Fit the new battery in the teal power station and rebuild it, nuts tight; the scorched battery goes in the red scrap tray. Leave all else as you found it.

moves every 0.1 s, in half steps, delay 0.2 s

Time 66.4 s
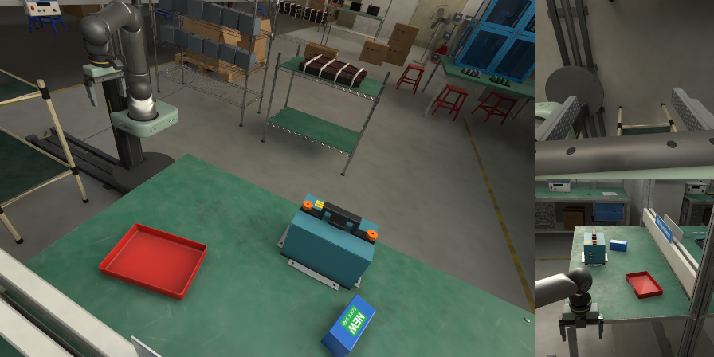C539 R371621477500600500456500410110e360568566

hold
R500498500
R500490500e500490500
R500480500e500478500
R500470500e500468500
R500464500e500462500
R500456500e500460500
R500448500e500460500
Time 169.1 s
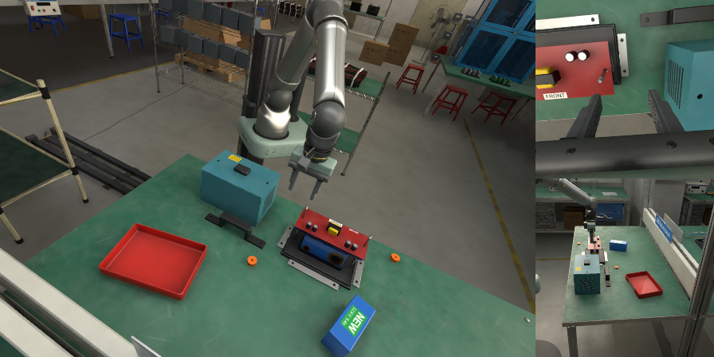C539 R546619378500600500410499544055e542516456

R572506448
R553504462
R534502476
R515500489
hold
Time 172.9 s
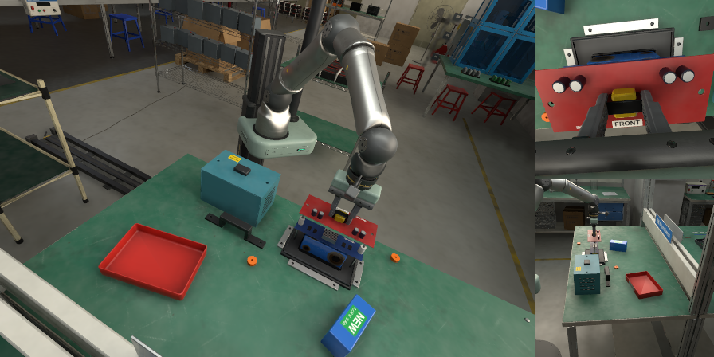C539 R568618362500600500410500545037e553526446

R435482535500476500500
R416496548500468500500
R410504550500464500500
R410504550500464500500
R410504550502466500500
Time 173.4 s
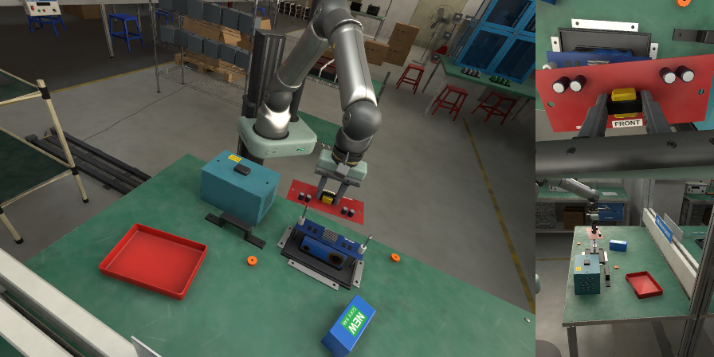C539 R554612369500600499404500527037e545519453

R410504550502466500500
R410506550500464500500
R409504552500464500500
R408504550500466502500
R408506548500466502500
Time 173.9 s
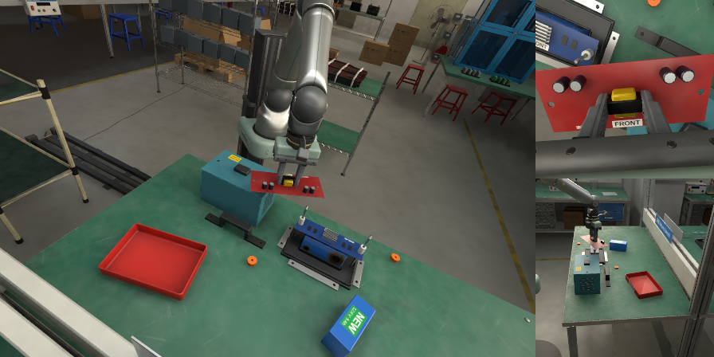C539 R526614385501600500401501489037e531511465

R410504550500464500500
R410504550500464500500
R410504550502464500500
R410506550502464500500
R410506550500466500500
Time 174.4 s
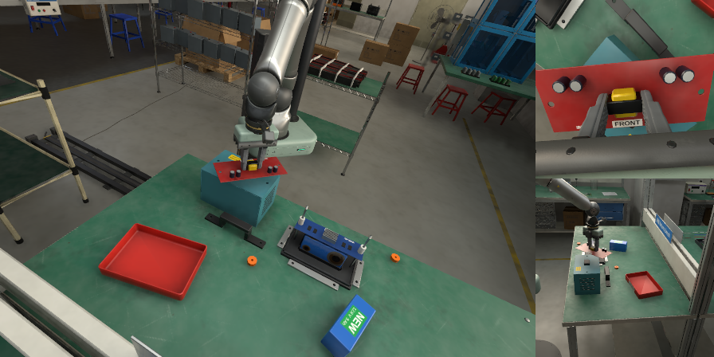C539 R500615399501600499410500456037e523508472

R410508550500466502500
R410512548500464502500
R412516551500464500500
R412524549500466500500
R414534547500466500500
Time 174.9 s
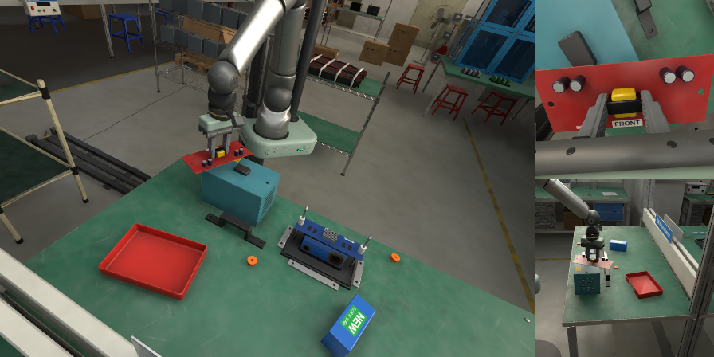C539 R475618412500600500430500429037e516508474

R421548543500470500500
R433562537500474502500
R456574525500482502500
R477580513500490500500
R491578504
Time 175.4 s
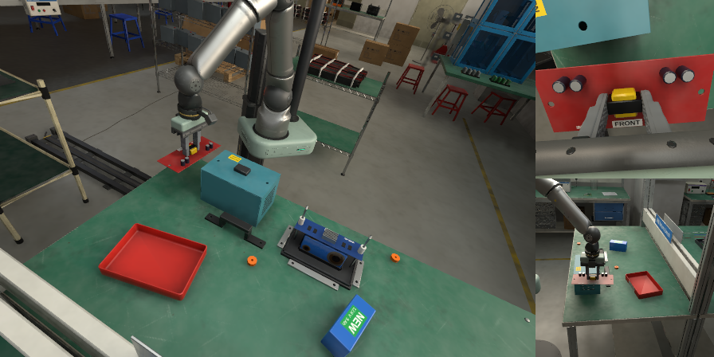C539 R454632424501600500453500412037e504513466

R498574500
R500570500
R500568500
R502562500
R502550500
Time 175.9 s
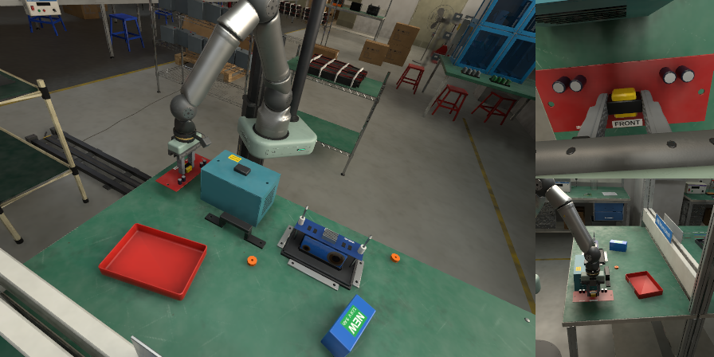C539 R452653425501600500455500411037e494522455

R500534500
R500518500
R500508500
R500504500500500500518e504504493
hold
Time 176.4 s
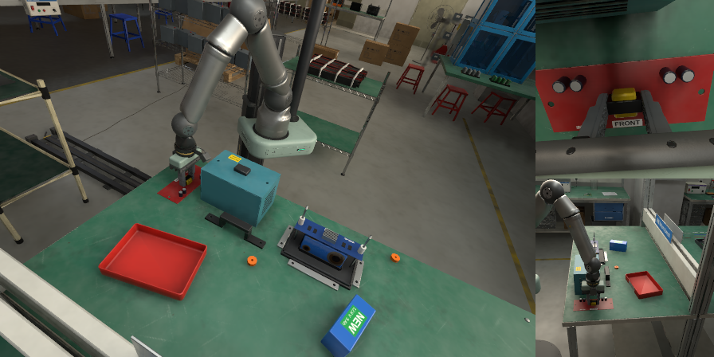C539 R452664425500600500455500411037e489527451

R502502500
hold
hold
hold
R500482500
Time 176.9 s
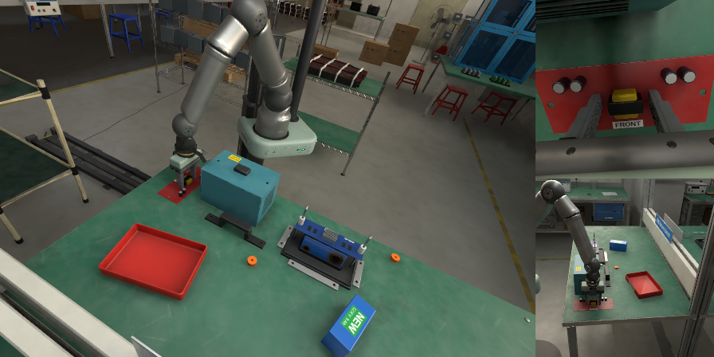C539 R452664425500600500455500411055e490527450

R500460500
R500436500
R502420498
R514410493500506500500
R526408485500514500475
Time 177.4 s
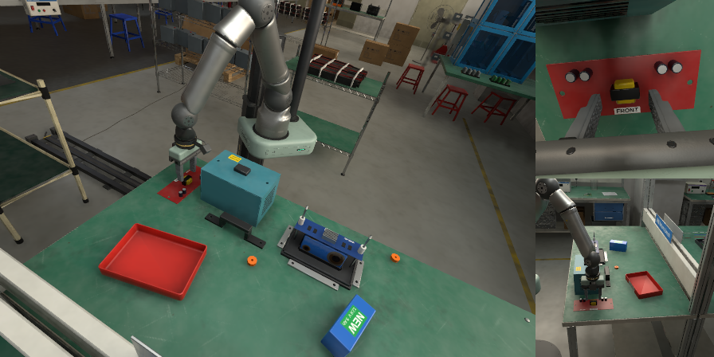C539 R452651425500600500455500411055e497520457

R544414477502520500500
R558426467502526498500
R567442461500532498500
R570454460500534500500
R574466458500534500500
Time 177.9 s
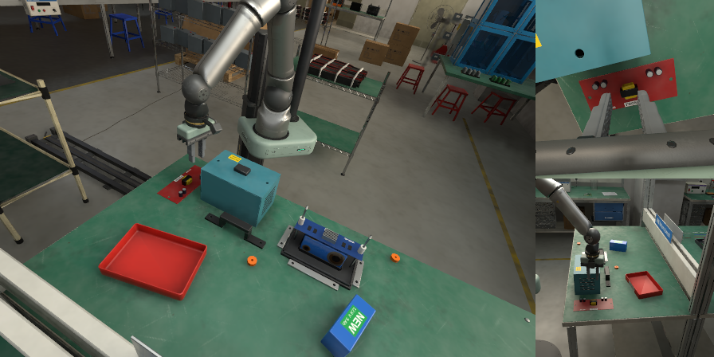C539 R465629418500600500437500422030e512511468

R575474456500536500500
R575482456500536500500
R576486459500536498500
R574490458500536498500
R573492456500536500500
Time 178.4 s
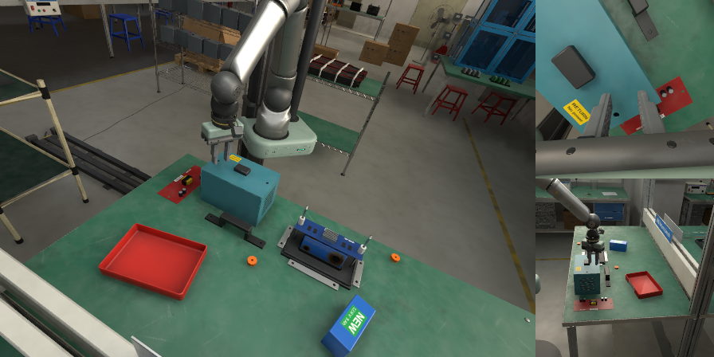C539 R486622406500600500415500448030e521509470

R574496458500536500500
R576498459500534500500
R575498456500534500500
R575500456500536500500
R574500458498536498500
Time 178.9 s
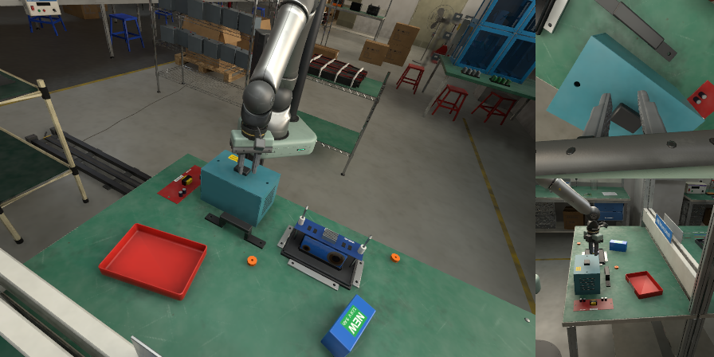C539 R505620396500600500403500476030e526510467

R574498458498536498500
R574498458500536500500
R574500458500534500500
R574500458500534500500
R574500458500534500500e545520473
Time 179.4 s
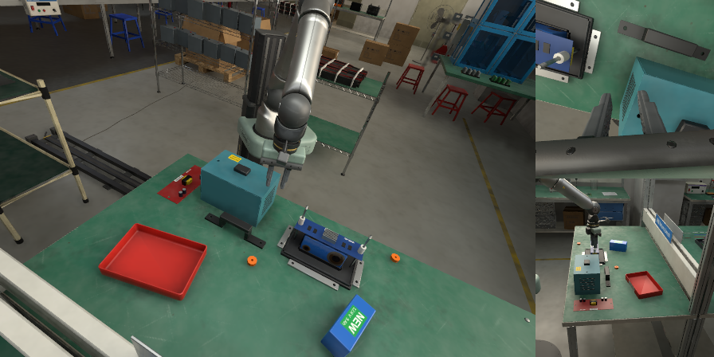C539 R529620383500600500401500514030e536514460

R570500460500534500500
R563500464500530500500
R544500475498522498500
R528500485498512498500
R511498494500506500500
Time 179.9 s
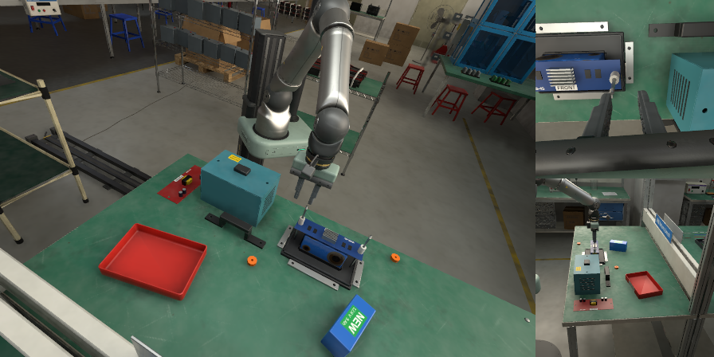C539 R546620373500600500409500542030e547519453

hold
hold
hold
hold
hold
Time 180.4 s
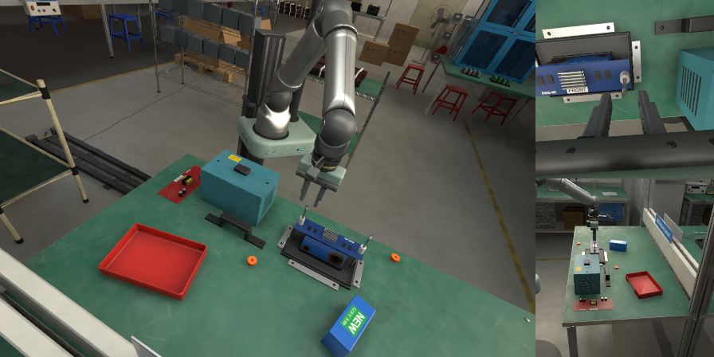C539 R548620372500600500410500544030e547520453

R500516500
R500534500
R498554498
R498566498
R500566500
R500554500
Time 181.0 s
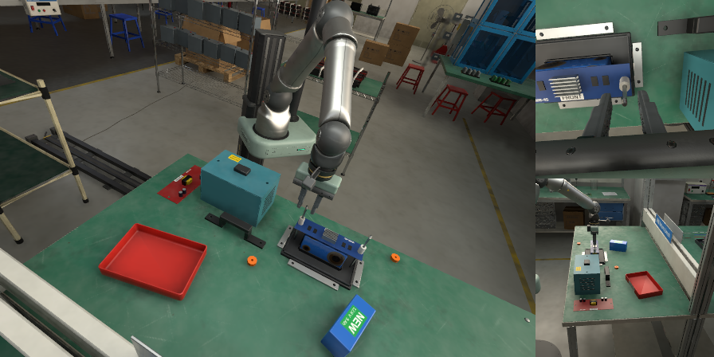C539 R548631372500600500410500545030e549523448

R500538500
R500524500
R500510500
hold
hold
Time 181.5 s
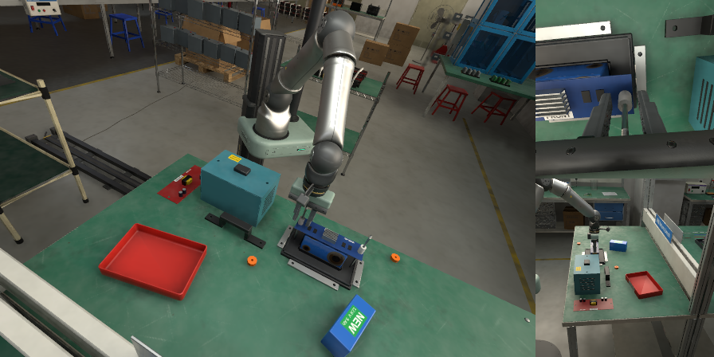C539 R548640372500600500410500544030e550526444

R500500502500500500470
hold
R500500500
hold
R500492500
R500476500
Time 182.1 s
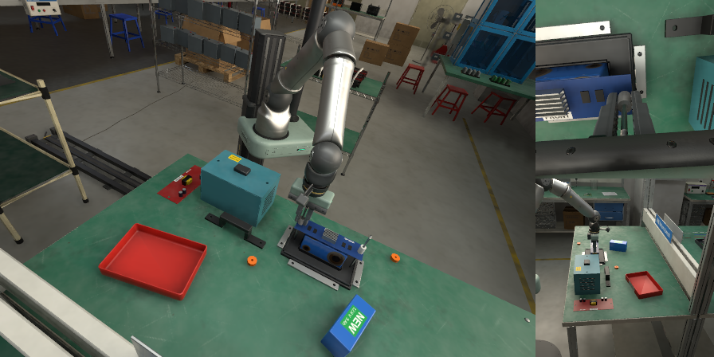C539 R548640372500600500410500544015e550527444

R500466500
R500466500
R500476500
hold
hold
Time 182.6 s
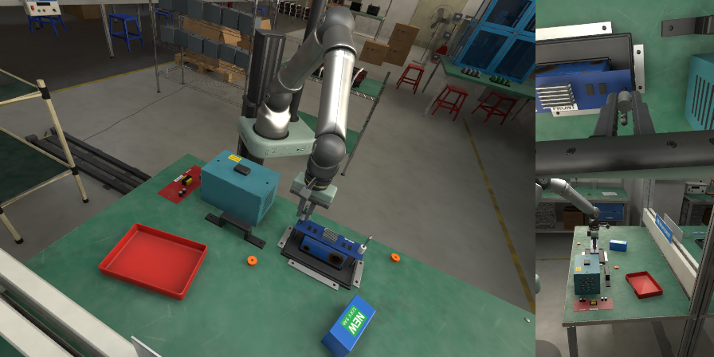C539 R548634372500600500410500544015e549524447

hold
R500482500
R500464500
R500448500
R500438500
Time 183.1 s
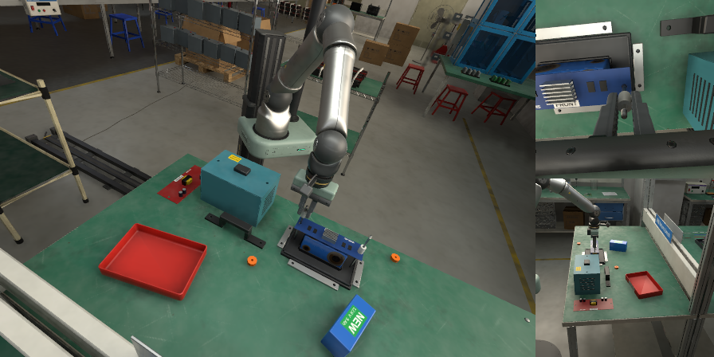C539 R548632372500600500410500544015e549523448

R502436500
R505444503
R518474512
R535504520
R550538527
